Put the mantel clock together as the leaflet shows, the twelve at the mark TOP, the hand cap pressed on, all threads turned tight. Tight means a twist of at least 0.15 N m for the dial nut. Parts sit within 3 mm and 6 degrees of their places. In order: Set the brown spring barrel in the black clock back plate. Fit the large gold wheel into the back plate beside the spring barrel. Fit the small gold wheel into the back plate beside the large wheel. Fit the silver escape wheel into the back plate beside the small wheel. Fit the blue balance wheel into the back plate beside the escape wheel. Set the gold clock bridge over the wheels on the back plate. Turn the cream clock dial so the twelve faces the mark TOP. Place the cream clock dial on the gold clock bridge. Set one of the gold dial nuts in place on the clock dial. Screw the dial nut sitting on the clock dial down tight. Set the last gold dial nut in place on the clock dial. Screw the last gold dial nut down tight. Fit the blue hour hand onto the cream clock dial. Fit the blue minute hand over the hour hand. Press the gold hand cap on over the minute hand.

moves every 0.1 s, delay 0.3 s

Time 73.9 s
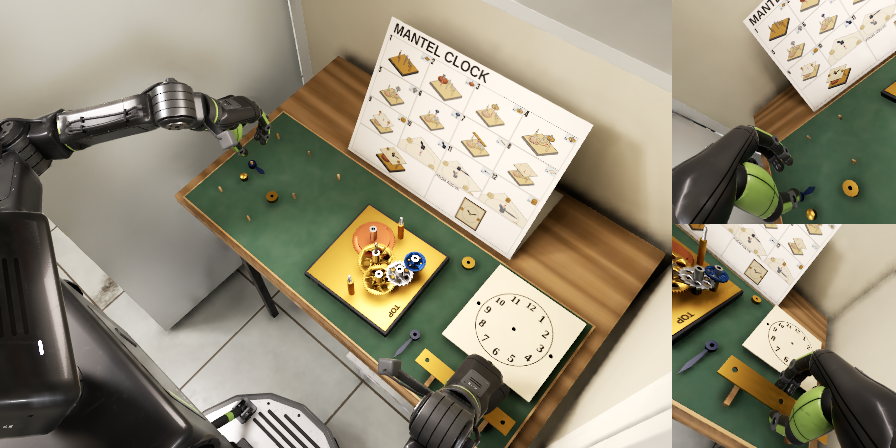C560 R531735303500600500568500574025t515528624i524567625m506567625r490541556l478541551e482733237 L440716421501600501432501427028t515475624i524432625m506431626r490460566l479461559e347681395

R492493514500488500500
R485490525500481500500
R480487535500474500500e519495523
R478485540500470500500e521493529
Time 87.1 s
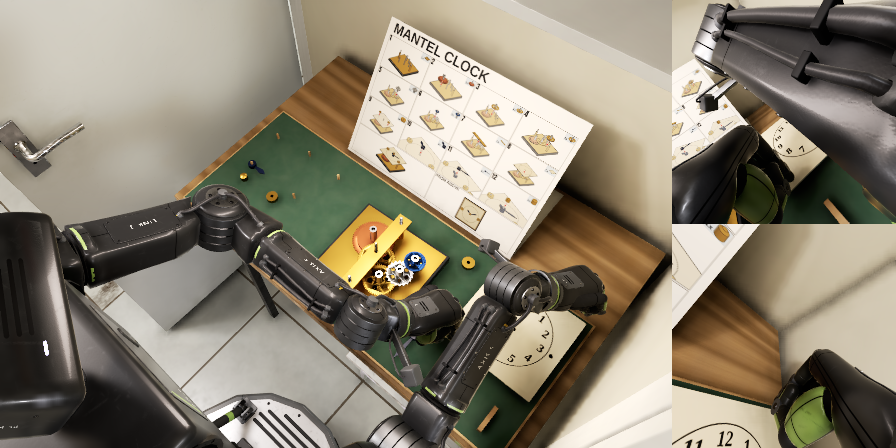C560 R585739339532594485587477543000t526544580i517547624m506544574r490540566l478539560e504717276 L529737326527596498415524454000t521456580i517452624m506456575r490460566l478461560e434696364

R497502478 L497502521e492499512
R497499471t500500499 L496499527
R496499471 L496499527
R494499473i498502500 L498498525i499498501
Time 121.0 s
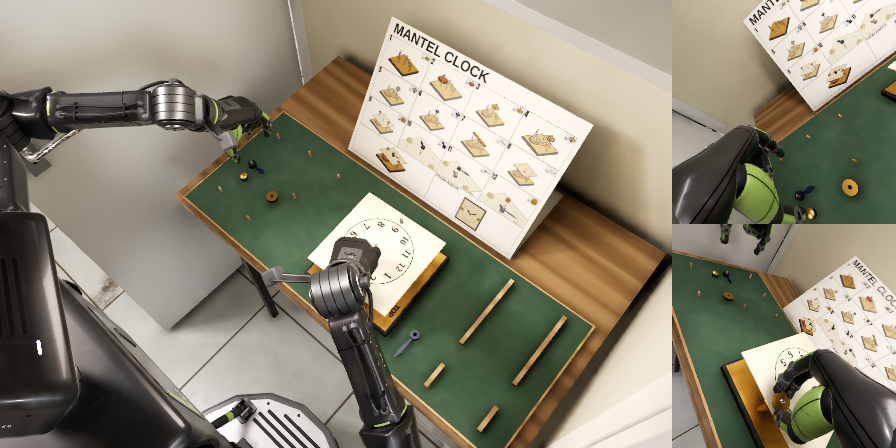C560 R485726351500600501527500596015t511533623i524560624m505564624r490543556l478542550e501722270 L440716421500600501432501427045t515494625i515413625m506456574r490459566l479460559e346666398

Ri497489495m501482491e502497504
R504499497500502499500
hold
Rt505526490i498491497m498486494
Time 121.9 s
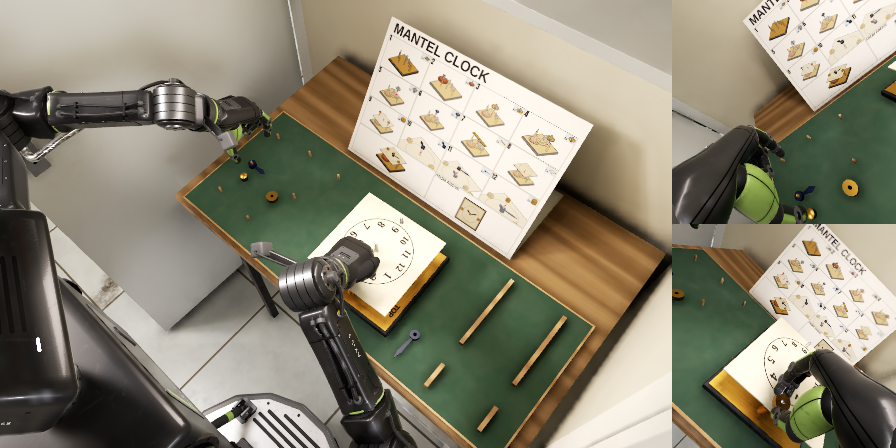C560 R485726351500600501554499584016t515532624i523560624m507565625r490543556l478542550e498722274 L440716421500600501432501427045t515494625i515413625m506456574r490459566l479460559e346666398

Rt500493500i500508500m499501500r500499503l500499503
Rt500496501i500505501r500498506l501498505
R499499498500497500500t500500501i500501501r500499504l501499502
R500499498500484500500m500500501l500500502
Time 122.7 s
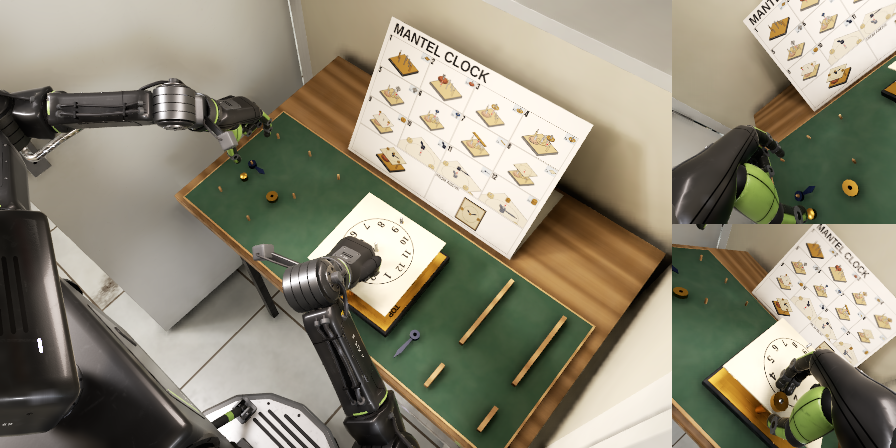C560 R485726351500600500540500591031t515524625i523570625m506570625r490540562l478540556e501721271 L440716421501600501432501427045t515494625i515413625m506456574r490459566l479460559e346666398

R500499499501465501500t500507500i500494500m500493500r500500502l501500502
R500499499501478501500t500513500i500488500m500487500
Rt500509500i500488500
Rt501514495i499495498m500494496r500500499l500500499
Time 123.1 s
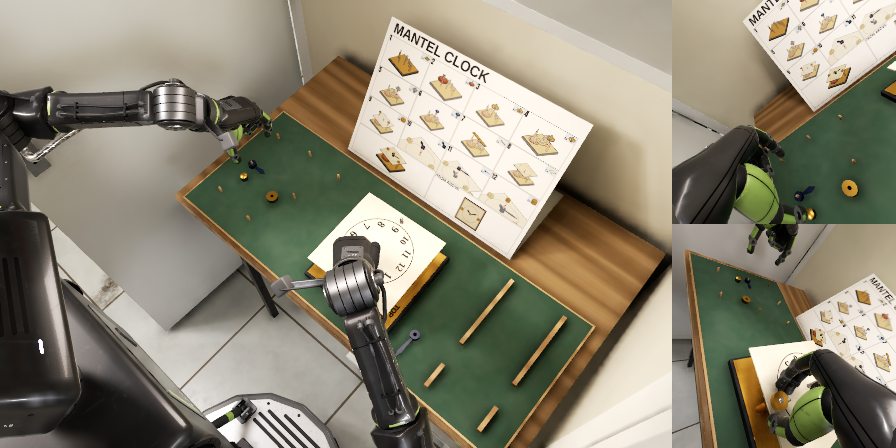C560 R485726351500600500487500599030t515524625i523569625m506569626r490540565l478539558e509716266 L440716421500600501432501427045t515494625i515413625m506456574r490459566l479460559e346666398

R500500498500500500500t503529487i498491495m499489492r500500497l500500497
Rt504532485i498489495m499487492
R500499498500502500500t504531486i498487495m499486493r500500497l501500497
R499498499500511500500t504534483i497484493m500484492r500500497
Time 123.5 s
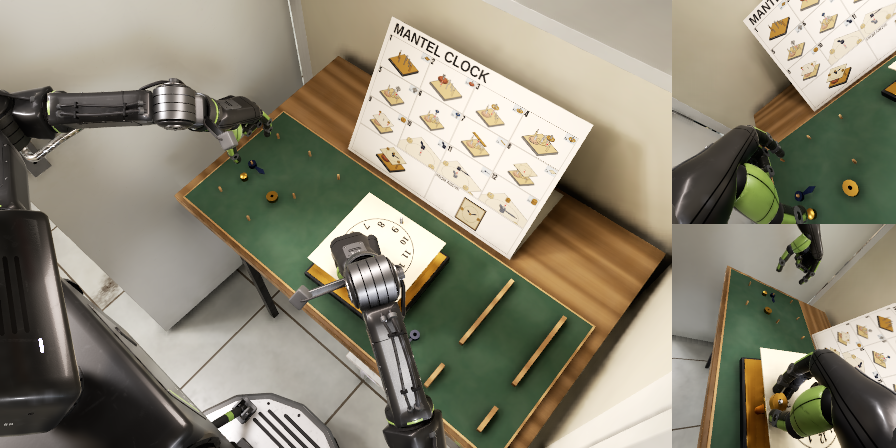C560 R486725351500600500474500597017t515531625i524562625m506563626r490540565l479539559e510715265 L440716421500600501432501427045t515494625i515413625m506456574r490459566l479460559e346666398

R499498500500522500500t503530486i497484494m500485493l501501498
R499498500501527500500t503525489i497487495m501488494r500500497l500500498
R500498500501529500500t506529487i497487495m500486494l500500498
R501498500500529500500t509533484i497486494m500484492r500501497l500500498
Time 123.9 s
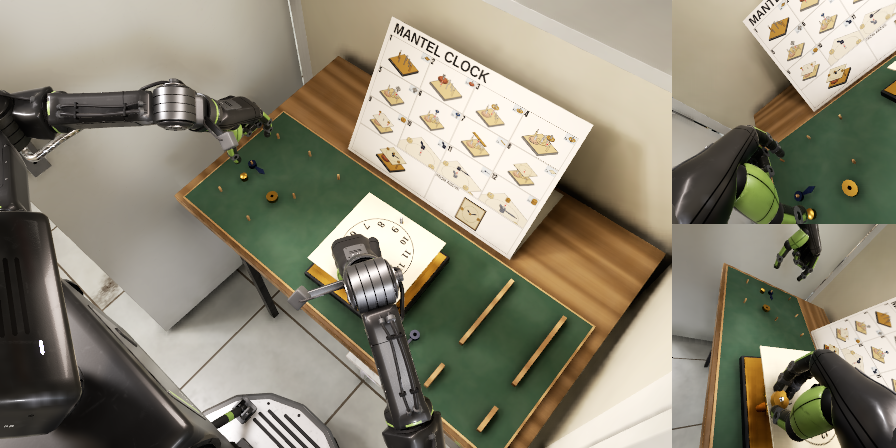C560 R486726350500600500485500599014t514534624i524562625m505563624r490540561l479540555e508717266 L440716421500600501432501427045t515494625i515413625m506456574r490459566l479460559e346666398

R501498500500529499500t511534483i496485494m500482491l500501498
R502498500500529499500t513534483
R502498500500527500500t515534483m499481491r500501499l500501499
R501498499500517500500l500501499
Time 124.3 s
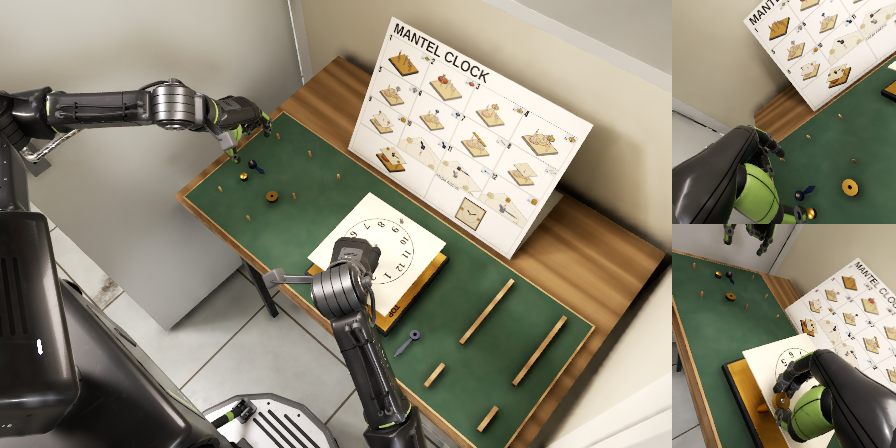C560 R485726351500600500526500597013t508534623i525560624m505564625r490541558l479540552e503720270 L439716421500600501432501427045t515494625i515413625m506456574r490459566l479460559e346666398

hold
Rt516534482i497482493m501489495r499501499
hold
hold
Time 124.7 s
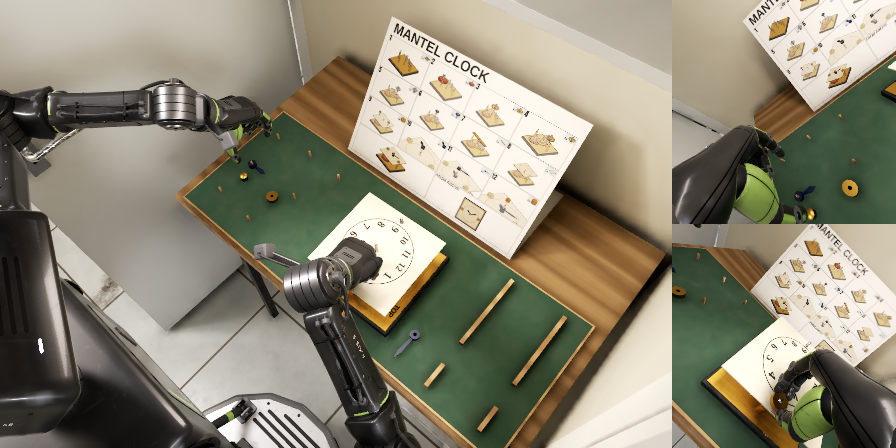C560 R486726351500600500554500584011t508535623i523563625m504558623r490542557l478541551e499722274 L440716421500600501432501427045t515494625i515413625m506456574r490459566l479460559e346666398

Rt516534483i497480492r500501499 Lt500502500i501497501m500500504
Lt500507500i503494501m499498520
Lt500512500i505487500m498477541
Lt500512499i506488499m500445543
Rt517534482m500490495 Lt500510498i505492499m501448527
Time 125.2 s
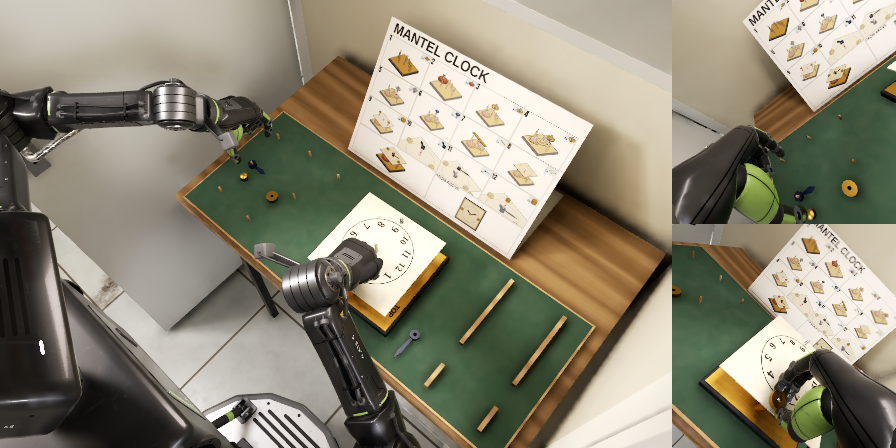C560 R486726351500600500554500584011t510535623i523564625m505558623r490543556l478542551e499722274 L440716421500600501432501427047t515495625i516410626m506457578r490459566l479460559e346666398

Lt500507498i503495499m502467507
Lm501485500
Lt500502500m500491500
Lm500495500
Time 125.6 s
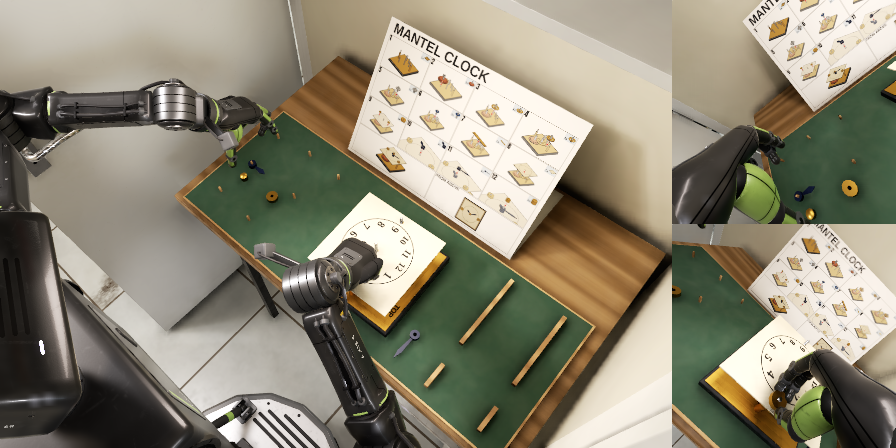C560 R486726351500600500554500584012t510535623i523564625m505558623r490543556l478542551e499722274 L440716421500600501432501427094t515509624i523397625m506405626r490459566l479460559e346666398

Rt518535481i497479491
Rt514526489i498484494m500493497 L500500499t500489502i500505501m500506500
Rt505510497i499494498m500497499 L501504496t500484502i500512501m500512500
R498497501t500499500i499501500m500501500 L502510492t500486501i500513501m500512500
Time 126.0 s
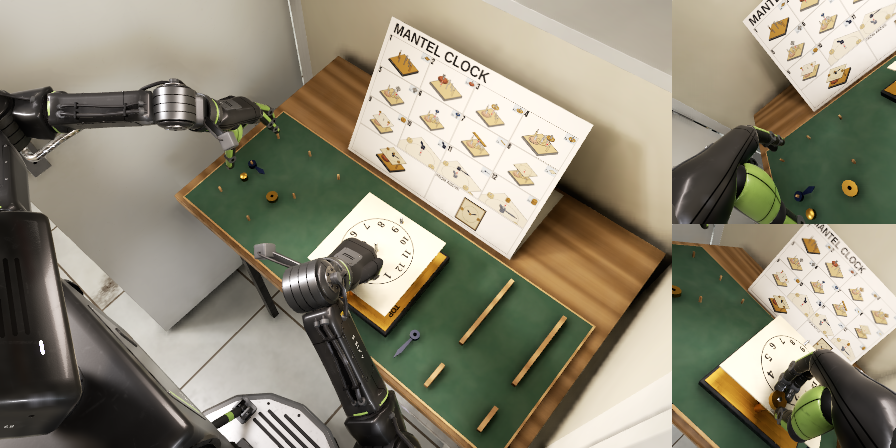C560 R486726351500600500554500584012t510535623i523564625m505558623r490543556l478542551e499722274 L440716421500600501432501427096t515513623i523394624m506394626r490459566l479460559e346666398

R499489500t500497500i499503500m500503500 L505520485t500490500i500511500m500511500
R503482498500501500500t501496500i499505500m500505500 L508528479t500491500i500510500m500512500
R517483491500502500500t504492500i500507500m501507500r500498504l500499504 L509532476t500489500i500510500m500512500
R534489484500503500500t504494501i500502500m501506501r500499504l500499503 L509531477t500489500i500510500m500512500
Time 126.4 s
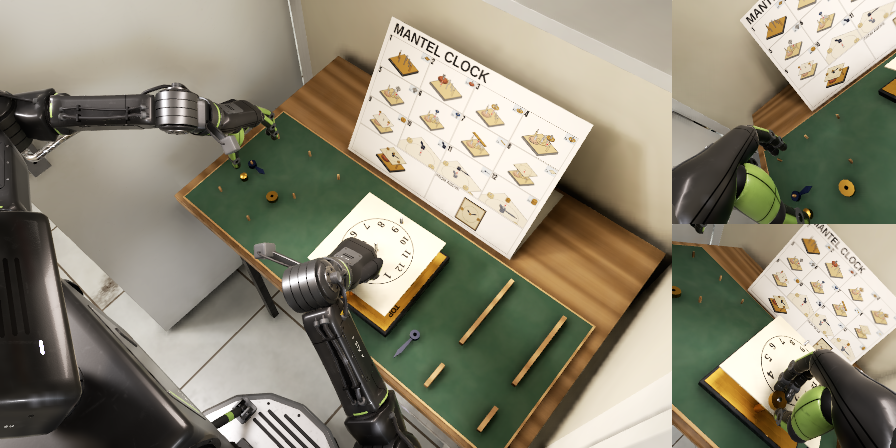C560 R486725351500600500554500584016t509532623i524565625m505560624r490543556l478542551e499721275 L441720419500600501432501427075t515497625i523408626m506406625r490459566l479460559e347667398

R545494479500504500500i501499500r500498507l501498505 L508523482t500491500i500510500m500505500
R548496477500504500500t502499501m500502501l500500503 L505513488t500499500i500505500m500505500
R549497477500505500500m500501501r500500503l500500503 L502506494i500501500m500501500
R548497478500505500500r500500502l500500502 Lt500497499i500503499m500504499r500500499
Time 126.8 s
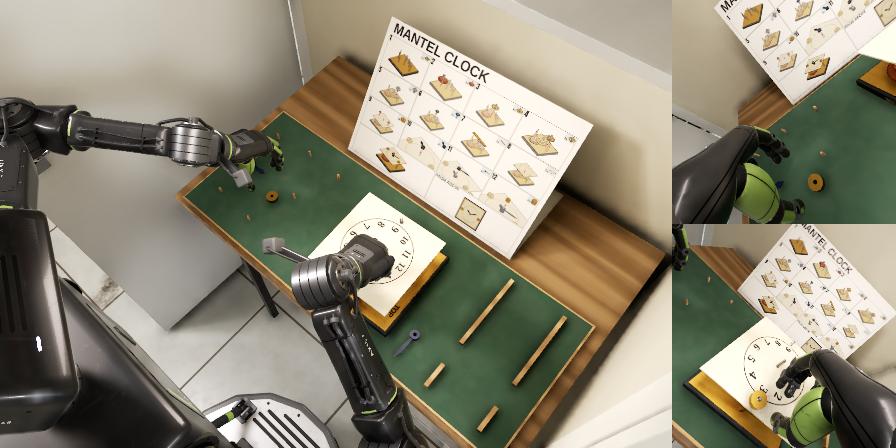C560 R495719347500600500557500582029t513525624i523570625m506567624r490542559l478541554e504719270 L444733410500600501432501427048t515484625i523421626m506421626r490459566l479460559e352674399

R549497478500504500500r500500502 L499499499t500497500i500502500m500502500
R549497478500504500500r500500502l500500501 Lt500496499i500503499m500503499
R547498478500505500500l500500501 Lt500499500i501500500m500501500
R544498479500504499500r500500501 Lt500501500r500500501
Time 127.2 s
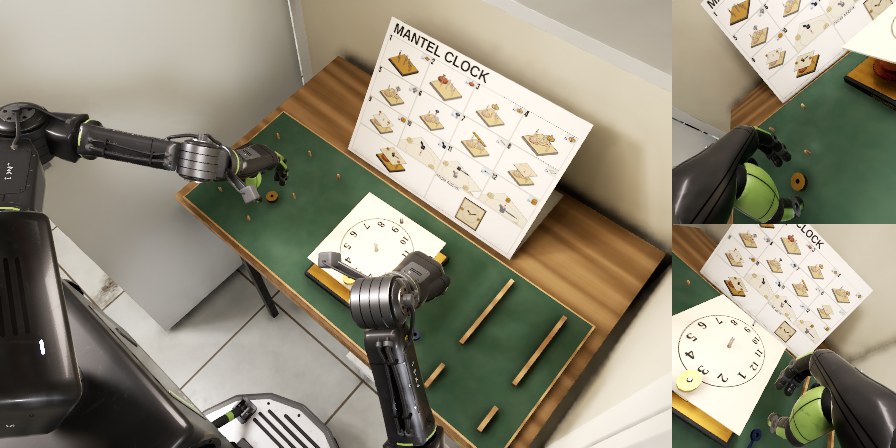C560 R517718337500600500562500578029t514525624i524568625m506568625r490541564l478540558e511716257 L445736408500600501432501427041t515482625i523426625m506425625r490459566l479460559e352675399

R533498484500503499500 Lt500501500
R520498490500502500500 Li500499500
R509498495l501499501
hold
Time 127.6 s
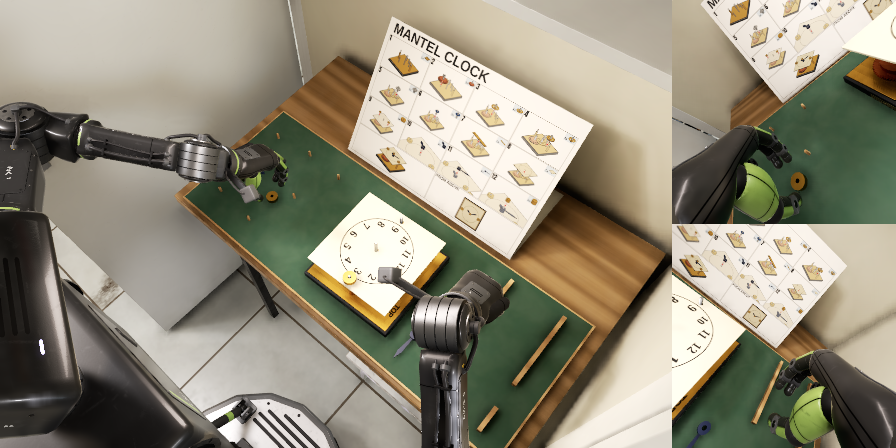C560 R536718329500600500567500575029t514525624i524568625m506568625r490541566l478540559e515713248 L445736408500600501432501427039t515480624i524426625m506426625r490460566l479460559e352675399

R500499500
hold
hold
R499499499
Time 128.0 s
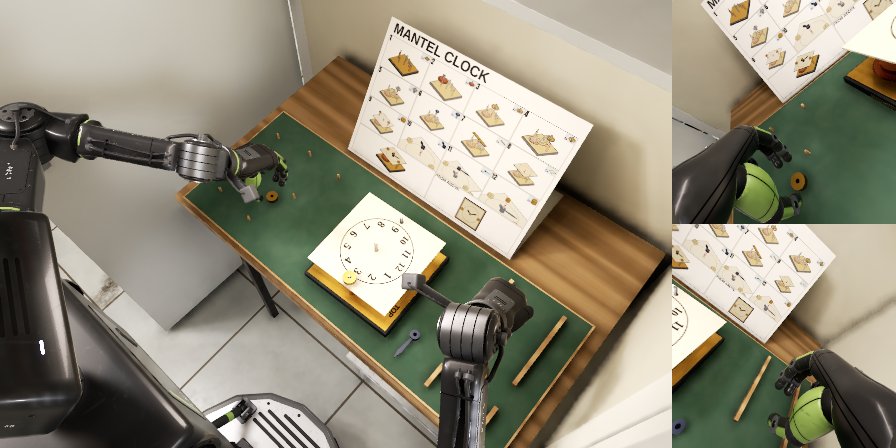C560 R540718327500600500568500574029t514525624i524568625m506568625r490540566l479539560e515712247 L445736408500600501432501427040t515480624i524426625m506426625r490460566l479460559e352675399

L499499500
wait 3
L500504499t500498500i500501500
L500510499t500492499i499503500m500503500r500500498l500500499
L500513499t500498500i500501500m500501500r500500499l500501500
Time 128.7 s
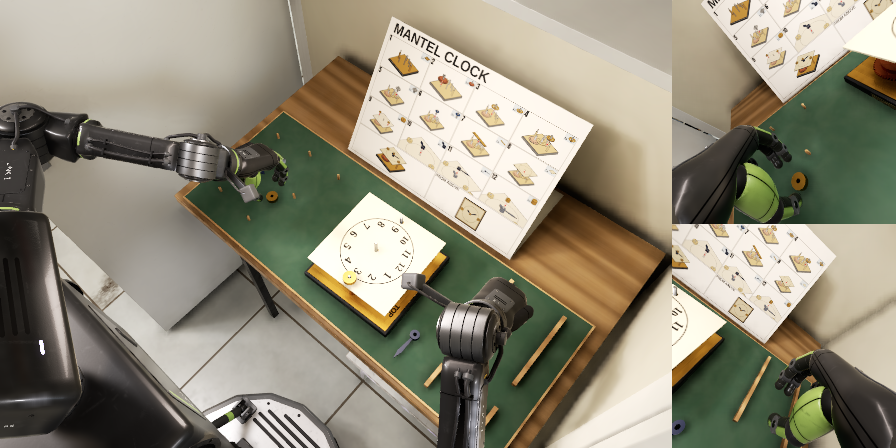C560 R540718327500600500568500574029t514525624i524568625m506568625r490540566l479539560e515712247 L445736408500600501432501427040t515480624i524426625m506426625r490460566l479460559e352675399

L500512499t500493499i500504499m500504499r500500498l500500499
L500510499t500492500i500510500m500510500r500500501l501500501e503501501
L500508499t500491500i500511500m500511500
Lt500493501i500510501m500510501l500500501
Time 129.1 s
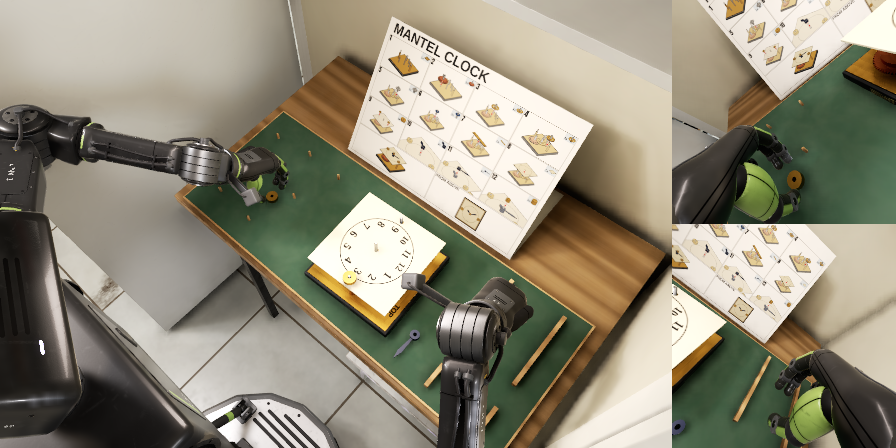C560 R540718327500600500568500574029t514525624i524568625m506568625r490540566l479539560e515712247 L445740408500600501432501427033t515476624i524428625m506428625r490460565l478461559e353677398

Lt500497499i500499499m500500499
Lt501490496i499501498m500502497r500500497l500500497
Lt502484494i499503497m500505496
Lt501487495r500500497
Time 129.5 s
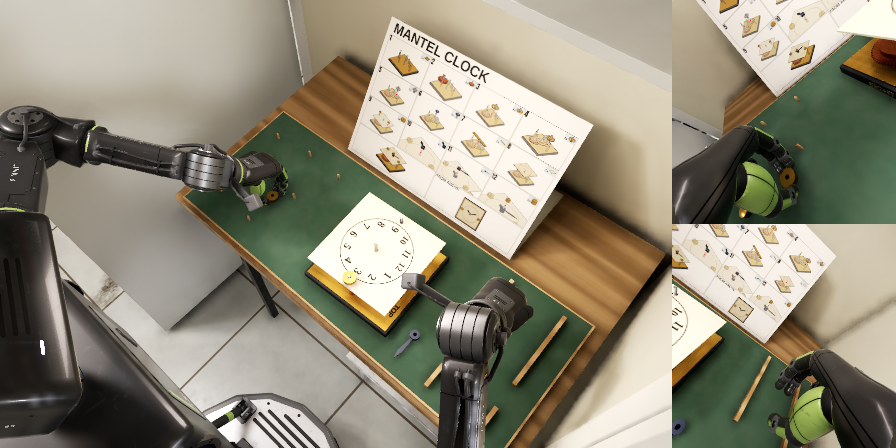C560 R540718327500600500568500574029t514525624i524568625m506568625r490540566l479539560e515712247 L446743408500600501432501427018t515470625i524438626m506437626r490460566l479461560e354677399

Lt500493498i499505499m500506498r500500497l501499498
L499499499l501499498
Lr499500497l501499498
Lt500492498i499504499r499500497l500500498
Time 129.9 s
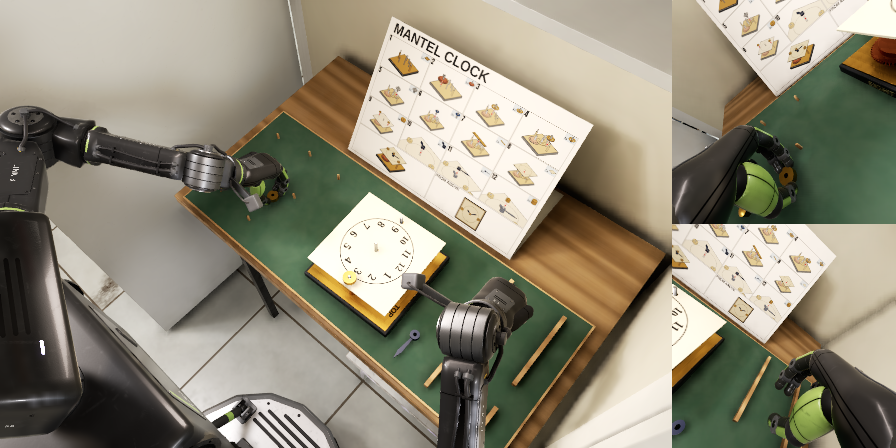C560 R540718327500600500568500574029t514525624i524568625m506568625r490540566l479539560e515712247 L445744408500600501432501427017t516467623i524436624m506435625r491460563l479461557e354677399

hold
L500496499t500491498m500505499r500499497l500500498
L500492499
L500484499
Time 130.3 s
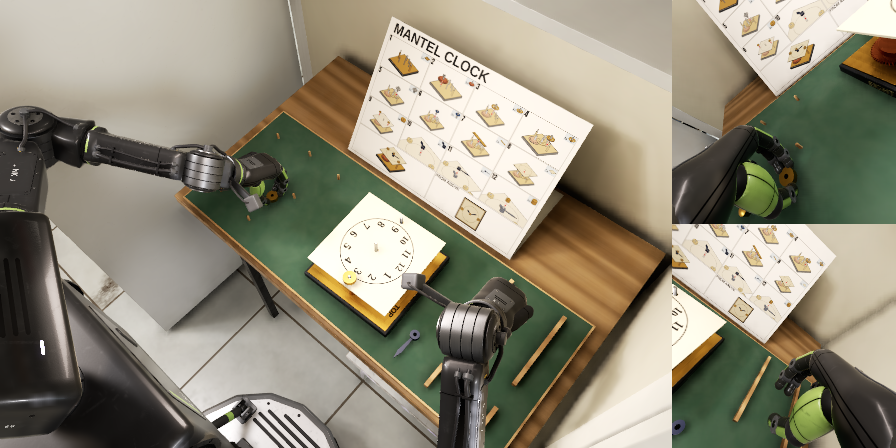C560 R540718327500600500568500574029t514525624i524568625m506568625r490540566l479539560e515712247 L445744408500600501432501427017t515468623i523436625m506436624r490460559l479460554e354677399

L500479499r500499499l500499499
L500480500
L500485499
Li500503500r500499499l500499499
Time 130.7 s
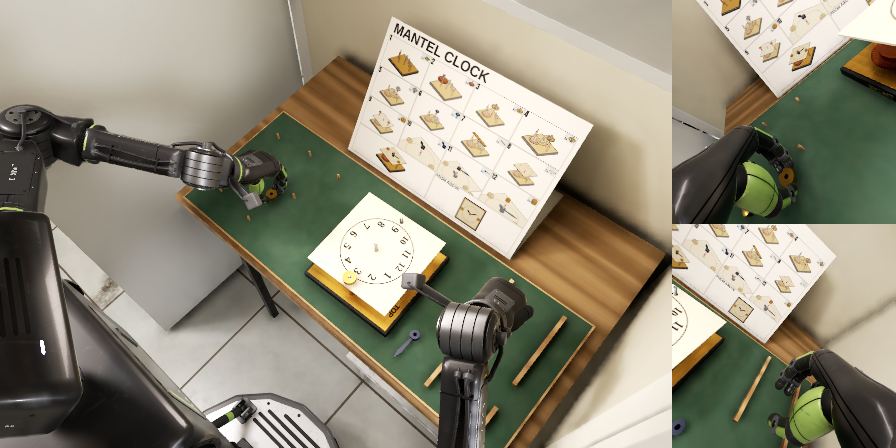C560 R540718327500600500568500574029t514525624i524568625m506568625r490540566l479539560e515712247 L445739408500600501432501427017t515468624i523436625m506435625r490459557l479460552e353675399

hold
hold
hold
L506496497
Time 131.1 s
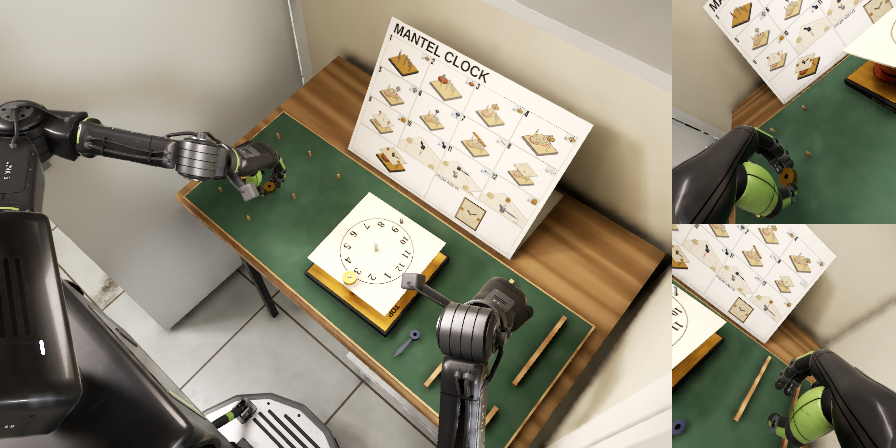C560 R540718327500600500568500574029t514525624i524568625m506568625r490540566l479539560e515712247 L446735408500600501432501427017t515468624i524436625m506435625r490458556l478458551e353674399

L514492493
L527487488500499500500
L537484483500498500500
L543482480e549498507
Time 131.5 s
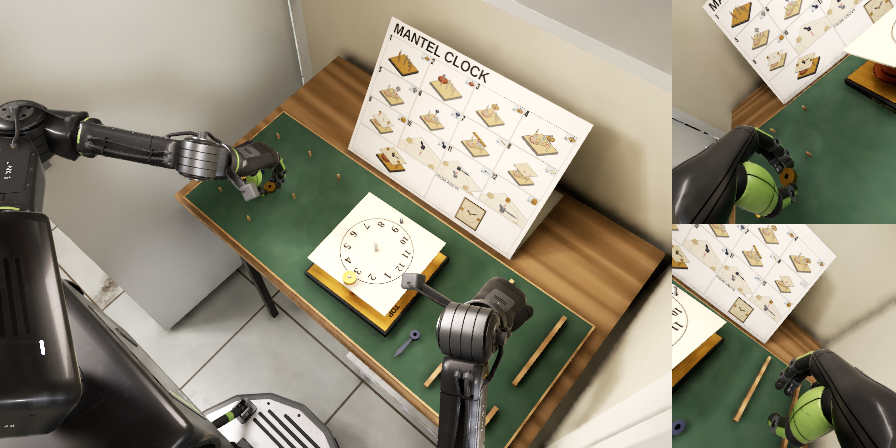C560 R540718327500600500568500574029t514525624i524568625m506568625r490540566l479539560e515712247 L447734407500600501432501427017t515468624i524436625m506435625r490457556l478458551e355674400

L545481480500498500500
L545480480
L545480479500498500500
L544482479
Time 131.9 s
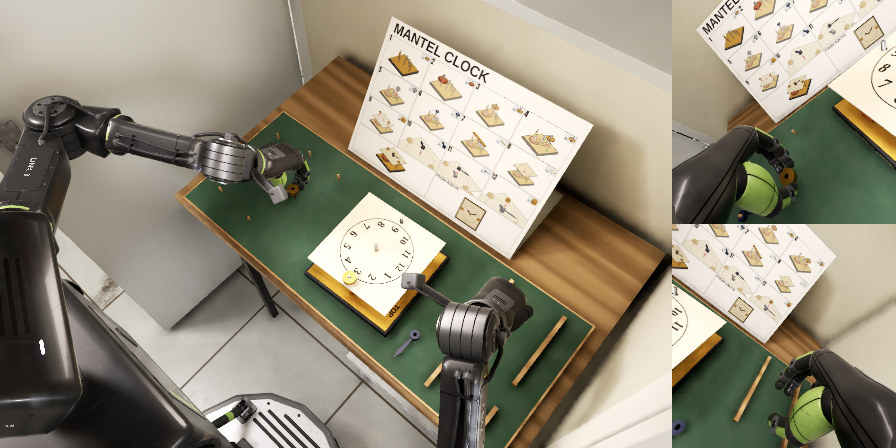C560 R540718327500600500568500574029t514525624i524568625m506568625r490540566l479539560e515712247 L463727401500600501434501425017t515468624i524436625m506435625r490457556l478458551e375674402

L545485479501498499500
L545491480e550496486
L546495480500498500500e550495482
L546498479t501491497i499504498m499507497e548499478
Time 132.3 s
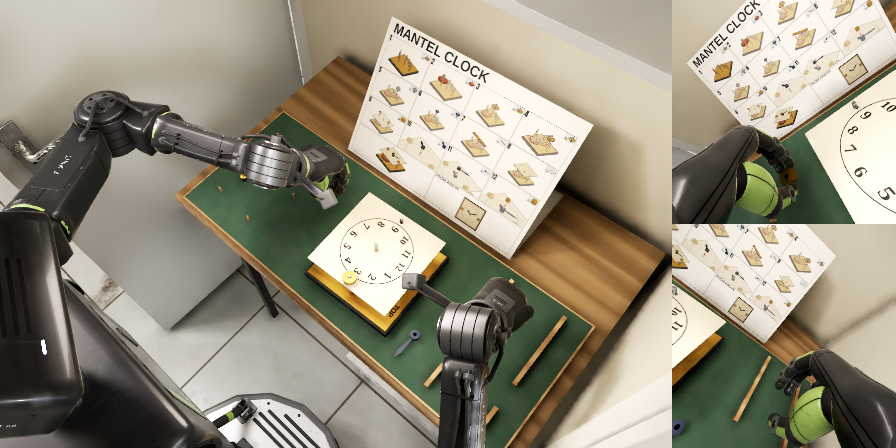C560 R540718327500600500568500574029t514525624i524568625m506568625r490540566l479539560e515712247 L483720392500600500436500423017t515468624i524436625m506435625r490457556l478458551e397674399

L542499480500499499500t501489497i499505498e544501476
L531499486501499499500t502487496m500508497e531499481
L519499491501499499500t502486496i499505499
L507499496t501489497i499504499m500506498
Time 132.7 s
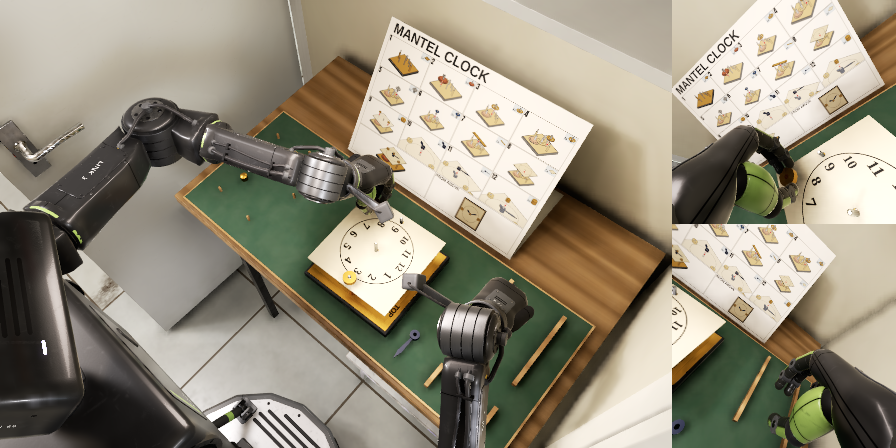C560 R540718327500600500568500574029t514525624i524568625m506568625r490540566l479539560e515712247 L503719383499600500438499422017t515468624i524436625m506436625r490457556l478458551e417672390

Lt500492497i500503499m500505498
hold
hold
Lt500491498
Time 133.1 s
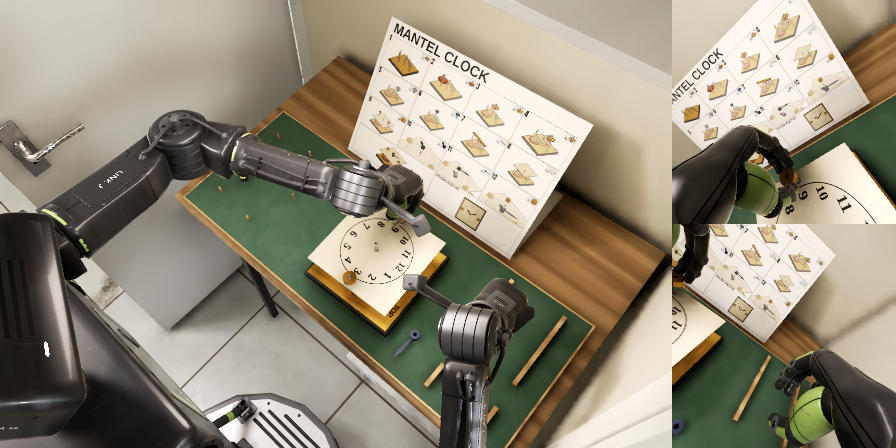C560 R540718327500600500568500574029t514525624i524568625m506568625r490540566l479539560e515712247 L511719379500600501439500421017t516468624i523436625m506436625r490457556l478458551e422672387

hold
hold
hold
hold
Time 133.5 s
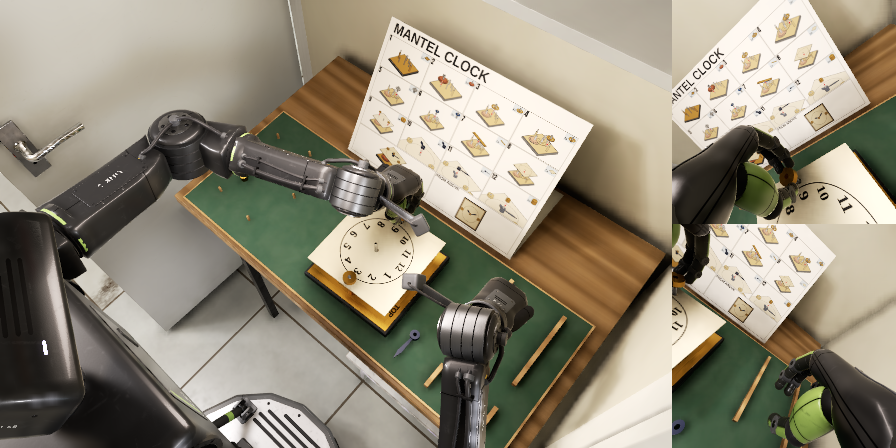C560 R540718327500600500568500574029t514525624i524568625m506568625r490540566l479539560e515712247 L511719379500600501439501421017t516468624i524436625m506436625r490457556l478458551e422672387

L498502501
L498506501
L498507500
L498506500
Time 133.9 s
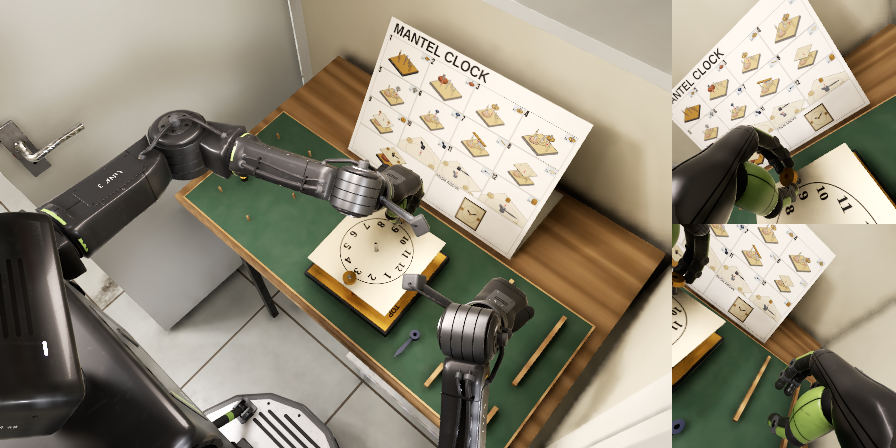C560 R540718327500600500568500574029t514525624i524568625m506568625r490540566l479539560e515712247 L511719379500600501438501421017t516468624i524436625m506436625r490457556l478458551e422672387

L498504500t500490497m500506498
L499501500t500491498
hold
Lt500491497
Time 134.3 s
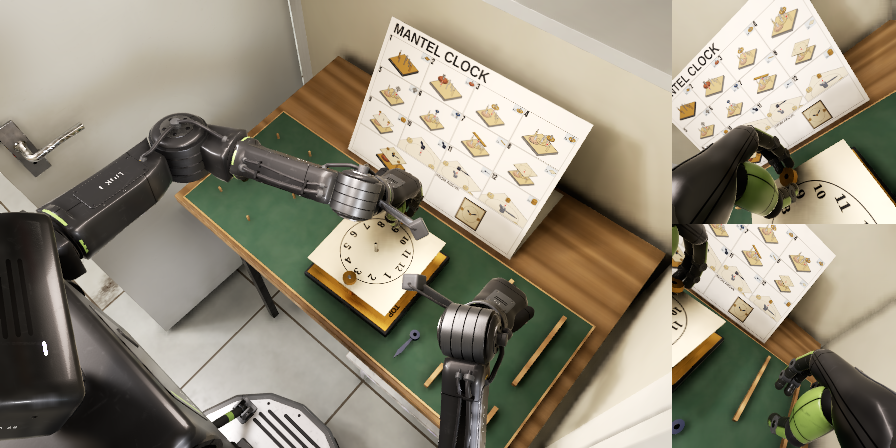C560 R540718327500600500568500574029t514525624i524568625m506568625r490540566l479539560e515712247 L511722379500600500438501421017t516468624i524436625m506436625r490457556l478458551e422674387

Lt501489497i499504500m499507498
L499502500
L498504500500503500500
L498503500500518500500
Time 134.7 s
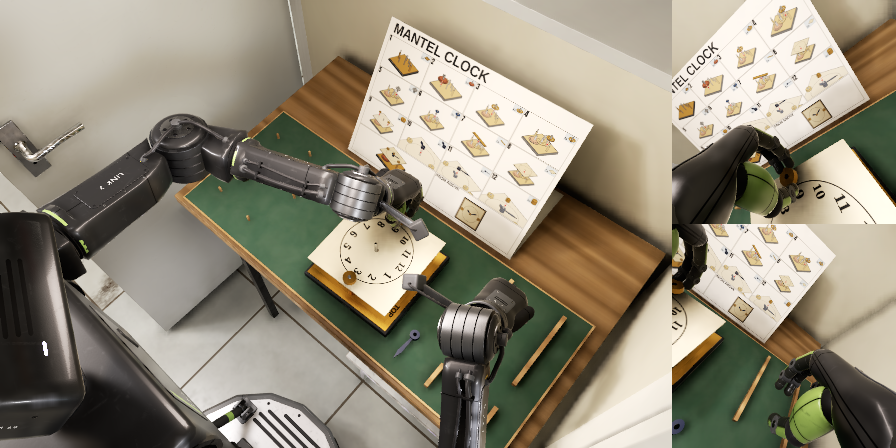C560 R540718327500600500568500574029t514525624i524568625m506568625r490540566l479539560e515712247 L511722379500600500439501421017t516468624i524437625m506436625r490457556l478458551e422674387

L498501501500534500500t500489497
L498500501499541500500t500487496i499504498e477497515
L498500501499543500500t500485495i499505498m500507497
L498501501500543500500t500484495i499506498m500508497
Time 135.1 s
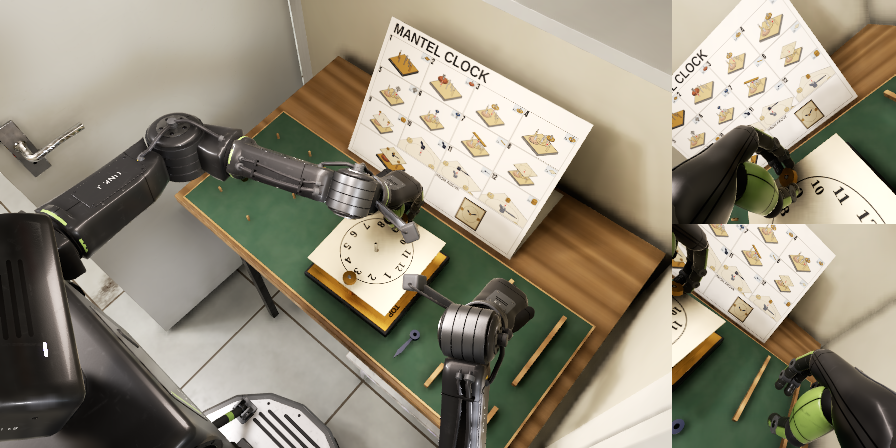C560 R540718327500600500568500574029t514525624i524568625m506568625r490540566l479539560e515712247 L511723379500600501421501439017t516469624i524437625m506437625r490457556l478458551e417675390

L498500501500540499500t499487496i499505499m500506498e492499505
L499500501500526499500t500495499i500502500m500502500e495495503
L499500501t500501500i500499500m500499500
Lt500503500i500497500m500497500
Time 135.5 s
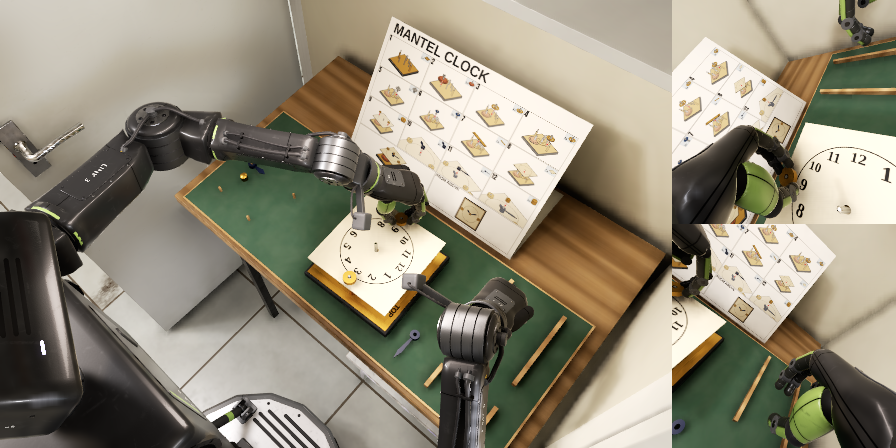C560 R540718327500600500568500574029t514525624i524568625m506568625r490540566l479539560e515712247 L510723380500600501400500496016t517468624i523437625m505437625r490457556l478458551e411673394

Lt499504500i500495500m500495500
Lt499508500i500492500m500492500r500502503l500501501
Lt499508500i500494500r500502506l501503503
Lt499505500m501497500r500501505l501502506
